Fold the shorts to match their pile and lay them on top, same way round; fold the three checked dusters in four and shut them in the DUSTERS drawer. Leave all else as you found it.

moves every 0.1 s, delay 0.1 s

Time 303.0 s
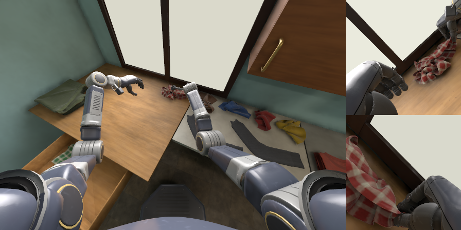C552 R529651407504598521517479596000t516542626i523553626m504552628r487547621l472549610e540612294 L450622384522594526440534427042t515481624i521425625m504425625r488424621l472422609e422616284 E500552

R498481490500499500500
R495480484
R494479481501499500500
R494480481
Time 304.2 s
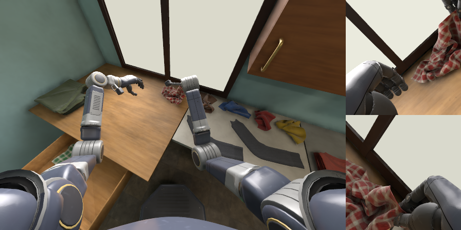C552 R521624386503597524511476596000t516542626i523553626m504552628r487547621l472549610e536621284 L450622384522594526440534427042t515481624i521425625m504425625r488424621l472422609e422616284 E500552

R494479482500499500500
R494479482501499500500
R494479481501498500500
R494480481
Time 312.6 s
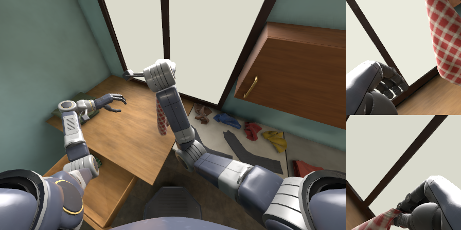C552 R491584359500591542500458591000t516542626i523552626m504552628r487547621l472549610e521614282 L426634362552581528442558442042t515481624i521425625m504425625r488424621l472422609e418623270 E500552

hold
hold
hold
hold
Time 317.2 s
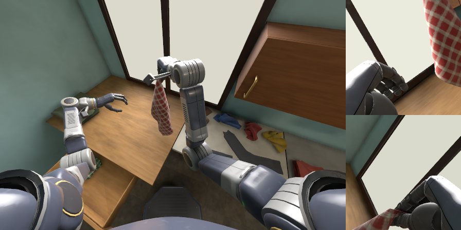C552 R490582359479588542465453581000t516542626i523552626m504552628r487547621l472549610e527616284 L427635363556581518438555444042t515481624i521425625m504425625r488424621l472422609e416619275 E500552

R501497499501488502500 L503500500498503499500
R501497500501487502500 L502500500498503500500
R502497500501487501500 L502501500498503500500
R502497499502487501500 L502501500498503500500
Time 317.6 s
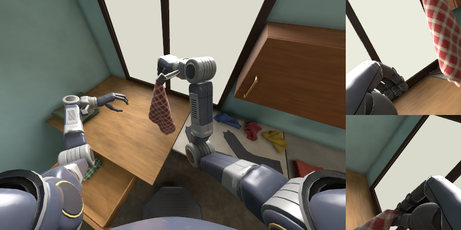C552 R490581360469587539451451572000t516542626i523552626m504551628r487547621l472549610e530616286 L427636363558581512436554445042t515481624i521425625m504425625r488424621l472422609e415616278 E500552

R502497499502487501500 L503500501498503499500
R501497500501487501500 L503500501498503499500
R502497500501487501500 L502500500
R501497500501487502500 L502501500498502500500
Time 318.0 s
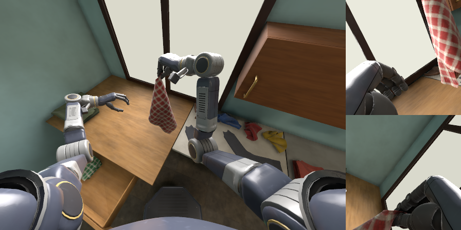C552 R490580360461586534438449560000t516542626i523552626m504551628r487547621l472549610e532615289 L428637364559580507435553446042t515481624i521425625m504425625r488424621l472422609e414612281 E500552

R501497499501488502500 L502500500498503499500
R502497499501488501500 L503500500498503499500
R502497500502487501500 L503500501498503500500
R501498500502487501500 L503501500498503500500
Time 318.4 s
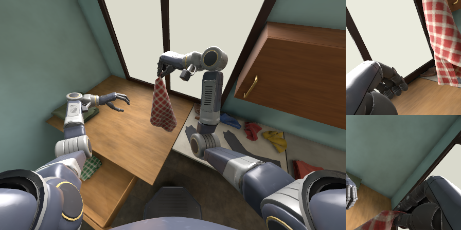C552 R490578360453584527429446545000t516542626i523552626m504552628r487547621l472549610e535612292 L429638364560580502433552447042t515481624i521425625m504425625r488424621l472422609e413609284 E500552

R501497500501488501500 L502501500498503500500
R501497500501487501500 L502501500498503499500
R501497500501487502500 L502500500498503499500
R501497500501487502500e500488509 L503500500498503500500
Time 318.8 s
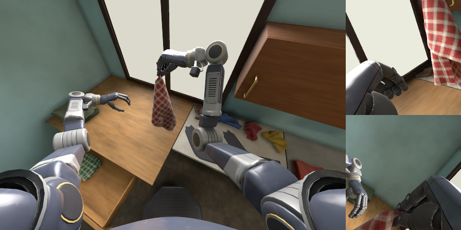C552 R489577360448583519422444529000t516542626i523552626m504552628r487547621l472549610e536608296 L429638365561579497431551449042t515481624i521425625m504425625r488424621l472422609e413604289 E500552

R501497500501488501500 L503500500499503500500
R501497499501490501500 L503500499499502500500
R502498499501493501500 L503499498499501500500
hold
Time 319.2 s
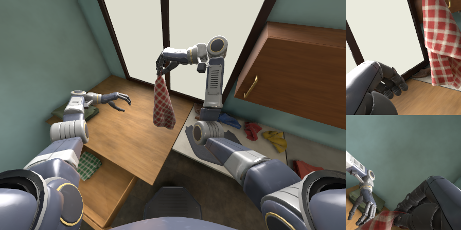C552 R489576360443582511420442515000t516542626i523552626m504552628r487547621l472549610e537603299 L430639365561579493430550450042t515481624i521425625m504425625r488424621l472422609e413596294 E500552

R501499498 L502498497
hold
hold
hold
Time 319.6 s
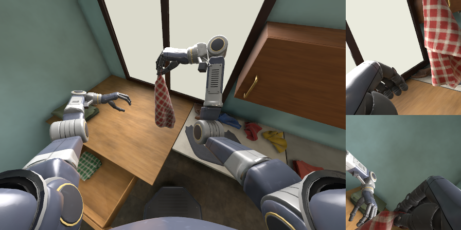C552 R489576360443582510420442514000t516542626i523552626m504552628r487547621l472549610e537602300 L430639366561579492429550450042t515481624i521425625m504425625r488424621l472422609e413595295 E500552

hold
hold
hold
hold
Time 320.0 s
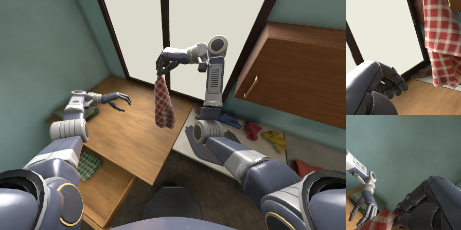C552 R489576360443582510420442514000t516542626i523552626m504552628r487547621l472549610e537602300 L430639366561579492429550450042t515481624i521425625m504425625r488424621l472422609e413595294 E500552

hold
hold
hold
hold
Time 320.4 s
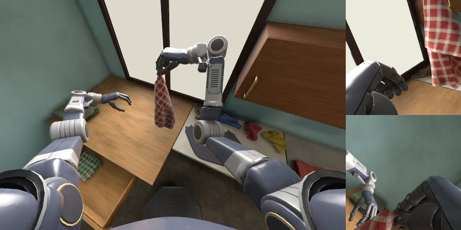C552 R489576360443582510420442514000t516542626i523552626m504552628r487547621l472549610e537602300 L430639366561579492429550450042t515481624i521425625m504425625r488424621l472422609e413595294 E500552

hold
hold
hold
hold
hold
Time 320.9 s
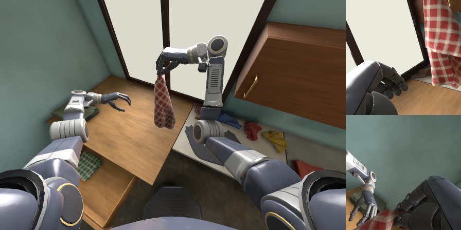C552 R489576360443582510420442514000t516542626i523552626m504552628r487547621l472549610e537602300 L430639366561579492429550450042t515481624i521425625m504425625r488424621l472422609e413595294 E500552

hold
hold
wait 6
L506502495
L511505492500499499500
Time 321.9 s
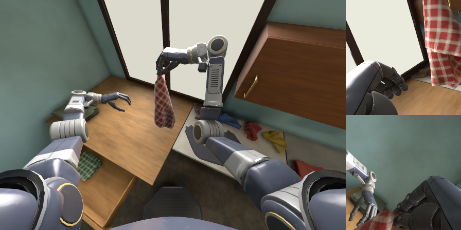C552 R489576360443582510420442514000t516542626i523552626m504552628r487547621l472549610e537602300 L430639365561579492429550450042t515481624i521425625m504425625r488424621l472422609e413595294 E500552

L516508489501498498500
L519511487502498498500
L520512486502498498500
L521512486501498498500
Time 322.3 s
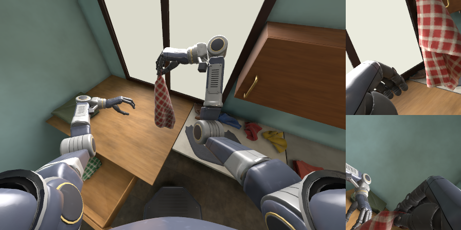C552 R489576360443582510420442514000t516542626i523552626m504552628r487547621l472549610e537602300 L437644361563577495432553449042t515481624i521425625m504425625r488424621l472422609e416610286 E500552

L521512486501498498500
L520512487502498498500e509520481
L520513487502498498500
L519513487501498498500
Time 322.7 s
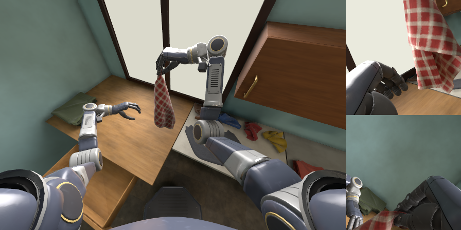C552 R489576360443582510420442514000t516542626i523552626m504552628r487547621l472549610e537602300 L445649356566576499435556448042t515481624i521425625m504425625r488424621l472422609e421621277 E500552

L516509489501498499500
L511506492501499499500
L506503496
hold
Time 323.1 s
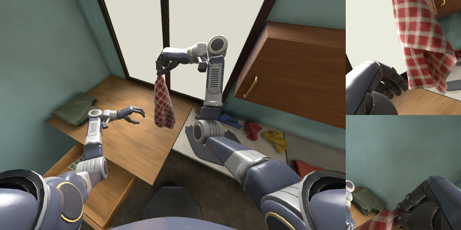C552 R489576360443582510420442514000t516542626i523552626m504552628r487547621l472549610e537602300 L451653353567574502437558448042t515481624i521425625m504425625r488424621l472422609e426627270 E500552

hold
hold
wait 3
L500500499
hold
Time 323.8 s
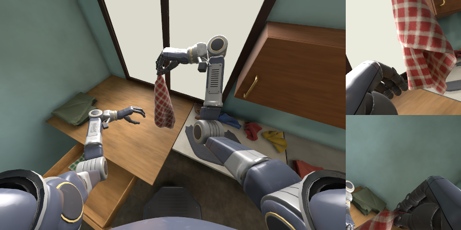C552 R489576360443582510420442514000t516542626i523552626m504552628r487547621l472549610e537602300 L451654353567574501437558448042t515481624i521425625m504425625r488424621l472422609e426627270 E500552

hold
hold
R501499498500502499500 L500499498498498499500t500498500m500501500r500503500l500503500
R501499498500505499500 L499500498497496497500t500491499i500504500m500503499
R501499498500508500500 L499501497495494495500t500498500i500501500m500501500
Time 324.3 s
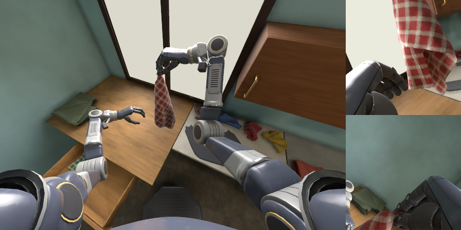C552 R489576360444582511419443515000t516542626i523552626m504552628r487547621l472549610e537602300 L451654352568574501438558446041t515481624i521425625m504425625r488424621l472423609e426627270 E500552

R500499498500511500500 L498501496494492494500t501490498i500506499m500504499
R500499497500512500500 L497501497493491494500t500503501i500499500m500499500
R501499497500512499500 L497502496493491493500t500496500i500503500m500501500
R501500498500512499500 L498502496493491493500t499505502i500499501
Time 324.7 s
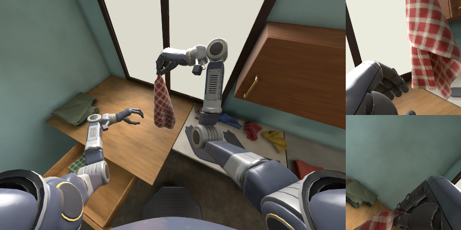C552 R489576360446582519423443527000t516542626i523552626m504552628r487547621l472549610e535607297 L450654352574568503450557435030t516474623i521429625m504428625r488427621l472425609e428630266 E500552

R501499498500511500500 L498501497493492494500t500503500
R500499498500511500500 L498501497493492494500
R500499498500512499500 L497501497493492493500t500502500
R501500498500512499500 L497502496493492493500
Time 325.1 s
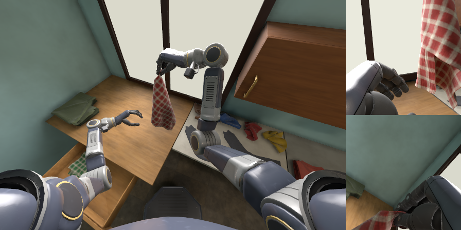C552 R489576360451583528428444541000t516542626i523552626m504552628r487547621l472549610e534610294 L449655351580560506465554423035t515478624i521428626m504428625r488427621l472425609e431632261 E500552

R500499498500512500500 L498502496493491494500
R500499498500512500500 L498502496493491494500
R501499498500512499500 L498501496493492493500
R500499497500512499500 L499501497493492493500
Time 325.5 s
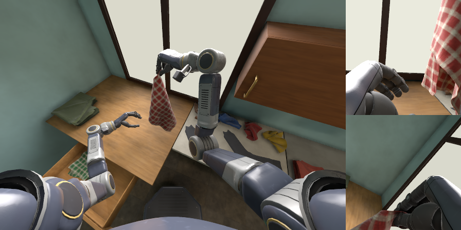C552 R489576360458583536437445554000t516542626i523552626m504552628r487547621l472549610e533613290 L448656350584552511482547414036t515479624i521428626m504428625r488427621l472425609e434635256 E500552

R500500498500511500500 L500501498494491494500
R500500498500511500500 L502501498493491494500
R501499498500512500500 L503500498493492493500
R500499498500512500500 L503500499493492493500
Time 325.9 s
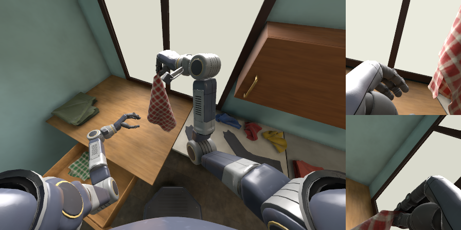C552 R489576360466584543447445565000t516543626i523552626m504552628r487547621l472549610e531615288 L447656349588545517498539408036t515479624i521428626m504428625r488427621l472425609e439637251 E500552

R500499498499511500500 L503499499493492494500
R500499498499511500500 L503500499493492494500
R501499499500512500500 L503500499493491494500
R500499498500512500500 L503500499493491493500
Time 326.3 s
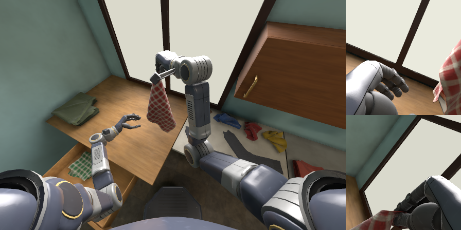C552 R489576360474584547459446574000t516543626i523552626m504552628r487547621l472549610e528616286 L448656350590538524514528405036t515479624i521428626m504428625r488427621l472425609e443638247 E500552

R500499498500511500500 L503500499494492493500
R500499498500511500500 L503500499494492494500
R500499499500512500500e490498495 L503500499493491494500
R500499499500512500500 L503499499493491493500
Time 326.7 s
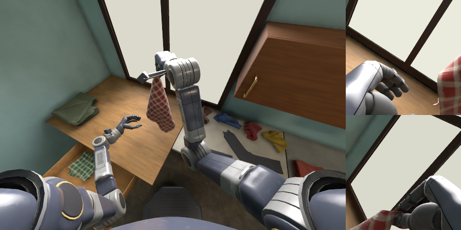C552 R489576360483584551473446580000t516543626i523552626m504552628r487547621l472549610e525616284 L449657350589531532528516405036t515479624i521428626m504428625r488427621l472425609e447639242 E500552

R500500498500511499500 L504499499493492493500
R500500498500509499500 L503500499494494495500
R500499499500506500500 L502500499496496497500
R501499499500503501500
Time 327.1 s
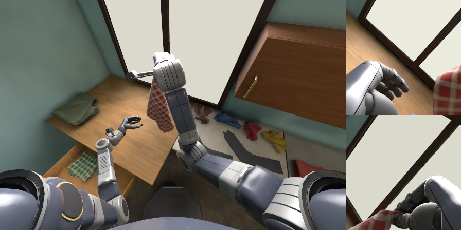C552 R488576360492584553486446583000t516543626i523552626m504552628r487547621l472549610e521615282 L450657350588526540541502409036t515479624i521428626m504428625r488427621l472425609e451639237 E500552

R501499499500501500500 L501499499500499500500
hold
hold
hold
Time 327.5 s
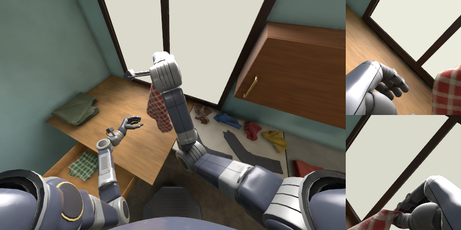C552 R488576360494584553489446584000t516543626i523552626m504552628r487547621l472549610e521614282 L450657350587526541543500410036t515479624i521428626m504428625r488427621l472425609e452639236 E500552

L501499499
hold
hold
hold
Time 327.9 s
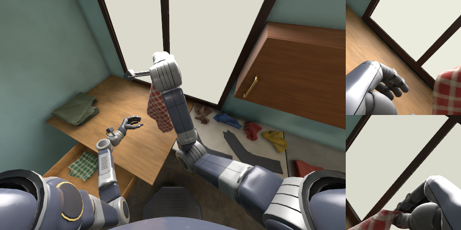C552 R488576360494584553489446584000t516543626i523552626m504552628r487547621l472549610e521614282 L450657350587526541543501410036t515479624i521428626m504428625r488427621l472425609e452639237 E500552

hold
hold
hold
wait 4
R502499498500499501500 L502500499501499498500t500504500i500496500m500496500r500497500l500496500
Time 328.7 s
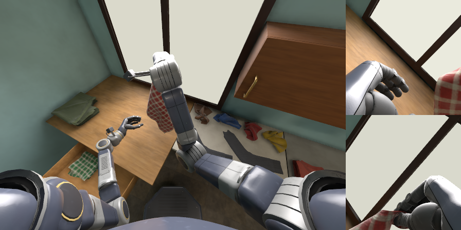C552 R488576360493584553489446584000t516543626i523552626m504552628r487547621l472549610e521614282 L450657350587526541543501410036t515479624i521428626m504428625r488427621l472425609e452639236 E500552

R502499498500497501500 L504502498502499496500
R502500499500495500500 L507504497503499495500t500503500
R502500499500493500500 L508505497503498493500
R502499499500493500500 L509505497504497492500
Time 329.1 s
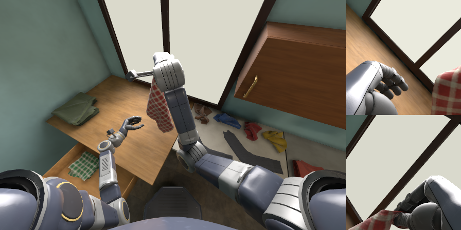C552 R488576360491584553485447583000t516543626i523552626m504552628r487547621l472549610e522615282 L451657350588520543544501410043t515482624i521424626m504424625r488424621l472421609e452639236 E500552

R502499499500493500500 L508506497504497493500
R502499499500492500500 L508506496504497493500
R502499499500493500500 L507505496504497493500
R501499499500495500500 L506504497503498494500
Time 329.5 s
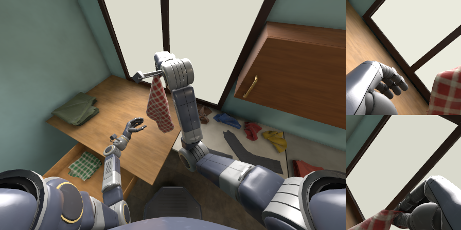C552 R489576360485585551475447581000t516543626i523552626m504552628r487547621l472549610e524615283 L455660349587507548548501412043t515482624i521424626m504424625r488424621l472421609e454639234 E500552

R501499499500496500500 L504503498502498496500
L502501499501499498500
hold
L501499499
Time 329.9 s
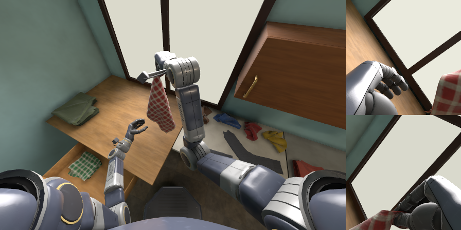C552 R489576360482585550471447579000t516543626i523552626m504552628r487547621l472549610e525615284 L456661349586500550550500414043t515482624i521424626m504424625r488424621l472421609e454639233 E500552

hold
R501500498
hold
L501499500t500497500i500503500m500503500r500503500l500503500
L504499502500501500500t500494499m500501500
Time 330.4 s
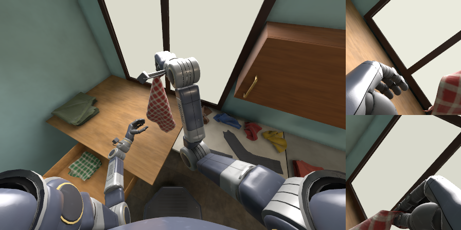C552 R489576360482585550471447579000t516543626i523552626m504552628r487547621l472549610e525615284 L456661349586500550550500414043t515482624i521424626m504424625r488424621l472421609e454639233 E500552

L508499505500502499500t500498500m500503500
R501499499 L513499509501503498500t500493499i500503499m500501500
L516500511501504498500t500501500i500501500
L517499512501504498500
